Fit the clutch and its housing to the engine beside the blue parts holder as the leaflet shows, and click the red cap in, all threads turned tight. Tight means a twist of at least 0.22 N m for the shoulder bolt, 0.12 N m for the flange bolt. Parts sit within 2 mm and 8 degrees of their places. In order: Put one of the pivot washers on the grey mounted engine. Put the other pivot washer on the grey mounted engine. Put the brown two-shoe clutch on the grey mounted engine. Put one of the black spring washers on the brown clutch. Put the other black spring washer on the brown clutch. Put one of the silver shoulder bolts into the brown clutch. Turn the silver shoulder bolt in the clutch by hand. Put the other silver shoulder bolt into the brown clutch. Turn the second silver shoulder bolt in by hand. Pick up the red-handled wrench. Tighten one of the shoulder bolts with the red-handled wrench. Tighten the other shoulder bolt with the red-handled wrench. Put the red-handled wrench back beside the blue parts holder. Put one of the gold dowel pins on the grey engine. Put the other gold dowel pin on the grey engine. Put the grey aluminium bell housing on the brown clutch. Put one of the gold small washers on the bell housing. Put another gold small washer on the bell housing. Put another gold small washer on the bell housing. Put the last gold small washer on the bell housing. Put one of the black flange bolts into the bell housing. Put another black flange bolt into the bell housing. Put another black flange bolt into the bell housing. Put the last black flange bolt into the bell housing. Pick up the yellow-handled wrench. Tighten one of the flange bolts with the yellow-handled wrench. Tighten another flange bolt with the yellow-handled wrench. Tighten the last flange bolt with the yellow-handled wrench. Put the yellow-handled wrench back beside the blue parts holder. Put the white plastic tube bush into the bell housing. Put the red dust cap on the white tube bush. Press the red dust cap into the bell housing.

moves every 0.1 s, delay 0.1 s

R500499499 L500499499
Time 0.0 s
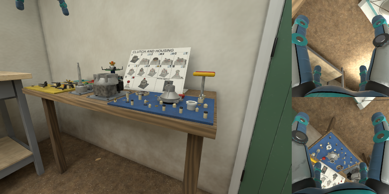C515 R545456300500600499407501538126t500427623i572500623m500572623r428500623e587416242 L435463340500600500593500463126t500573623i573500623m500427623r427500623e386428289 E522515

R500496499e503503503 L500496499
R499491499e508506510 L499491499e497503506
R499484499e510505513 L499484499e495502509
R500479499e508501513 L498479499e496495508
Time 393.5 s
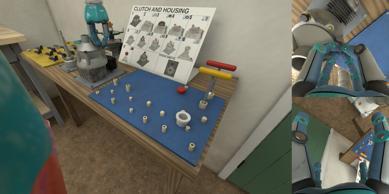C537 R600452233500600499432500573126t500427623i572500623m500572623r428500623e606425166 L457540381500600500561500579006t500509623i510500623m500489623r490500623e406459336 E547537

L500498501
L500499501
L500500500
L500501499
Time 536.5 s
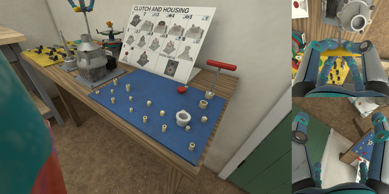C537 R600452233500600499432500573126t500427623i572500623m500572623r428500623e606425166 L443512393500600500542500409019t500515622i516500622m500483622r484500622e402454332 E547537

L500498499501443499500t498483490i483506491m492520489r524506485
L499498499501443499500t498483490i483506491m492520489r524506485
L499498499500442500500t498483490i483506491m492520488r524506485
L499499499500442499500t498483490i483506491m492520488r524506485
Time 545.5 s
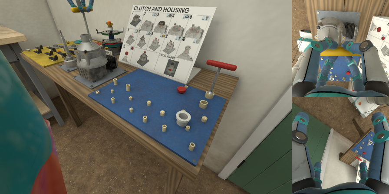C537 R600452233500600499432501573126t500427623i572500623m500572623r428500623e606425166 L442512393500600499473501596019t500515622i516500622m500483622r484500622e402454332 E547537

L498498499500442500500t498483490i483506491m492520489r524506485
L499498500500442500500t498483490i483506491m492520489r524506485
L499498499501443500500t498483490i483506491m492520489r524506485
L500499499501443499500t498483490i483506491m492520489r524506485
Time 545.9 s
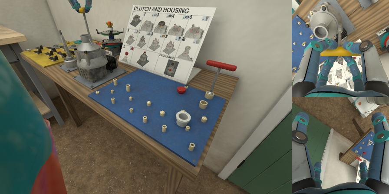C537 R600452233500600499432501573126t500427623i572500623m500572623r428500623e606425166 L442512393500600500410500543019t500515622i516500622m500483622r484500622e402453331 E547537

L500498499501449499500t498483490i483506491m492520489r524506485
L499498500500460500500t498483490i483506491m492520489r524506485
L499498500500474500500t498483490i483506491m492520489r524505485
Lt498483490i483506491m492520489r524505485
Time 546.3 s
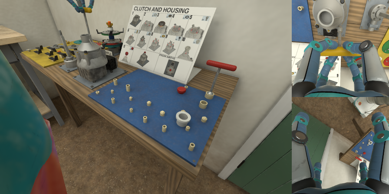C537 R600452233500600499432500573126t500427623i572500623m500572623r428500623e606425166 L442512393500600500404500472019t500515622i516500622m500483622r484500622e402453331 E547537

Lt498483490i483506491m492520489r524505485
L500499499500500500500t498483490i483506491m492520489r524505485
Lt498483490i483506491m492520489r524505485
Lt498483490i483506491m492520489r524505485
Lt498483490i483506491m492520489r524505485
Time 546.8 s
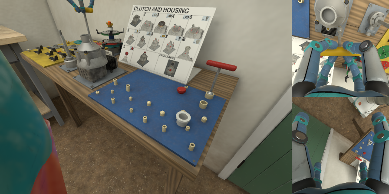C537 R600452233500600499432500573126t500427623i572500623m500572623r428500623e606425166 L442512393500600500407500462019t500515622i516500622m500483622r484500622e402453331 E547537

Lt498483490i483506491m492520489r524505485
L500500499t498483490i483506491m492520489r524505485
L500501499t498483490i483506491m492520489r524505485
L500502499t498483490i483506491m492520489r524505485
L500503499t498483490i483506491m492520489r524505485
L499502499t498483490i483506491m492520489r524505485
